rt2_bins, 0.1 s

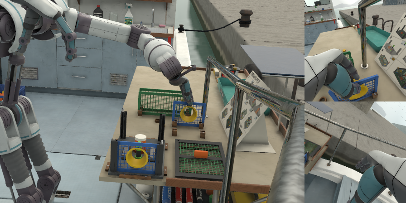R 502 -690 1417, 0 0 -100, 100 0 0, 119, tips 21 -14 152, 30 130 154, 6 130 155. L 768 223 1014, 40 8 -91, 21 -98 0, 10, tips 22 -43 153, 30 -73 155, 6 -72 155. Base. Camera 1020 -1632 1659, -22 92 -33, 97 25 6

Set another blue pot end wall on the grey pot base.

0 128 128 128 128 128 128 0 128 128 128 128 128 128 128 128 128 128 128 128 128 128 128 241 128 126 127 128 128 127 128 128 127 128 128 128
